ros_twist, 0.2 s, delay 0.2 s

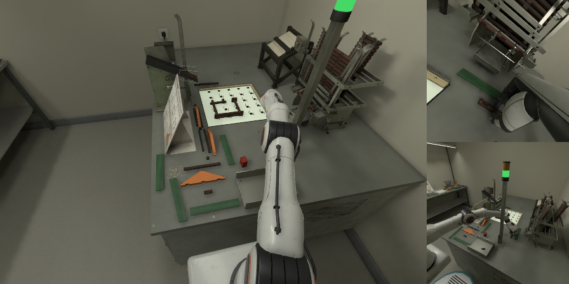R 756 -430 822, 0 0 -100, -7 -100 0, 2, tips 21 50 177, 22 86 178, 9 62 106, -14 57 94, -30 56 85. Base. Head -12 47. Camera 21 138 1642, 67 -14 -73, -21 -98 0

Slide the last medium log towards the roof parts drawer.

twist: {linear: {x: -0.006, y: 0.065, z: -0.002}, angular: {x: -0.01, y: 0.00, z: 0.02}}
gripper: {position: 0.000}
thumb: {thumb_x: 0.003, thumb_y: 0.036, thumb_z: -0.011}
index: {index_x: 0.003, index_y: -0.018, index_z: -0.010}
middle: {middle_x: 0.001, middle_y: -0.003, middle_z: -0.021}
ring: {ring_x: 0.000, ring_y: 0.000, ring_z: -0.017}
little: {little_x: 0.002, little_y: 0.000, little_z: -0.015}
cmd_vel: {linear: {x: 0.000, y: 0.000}, angular: {z: 0.00}}
head: {pan: 0.00, tilt: 0.00}
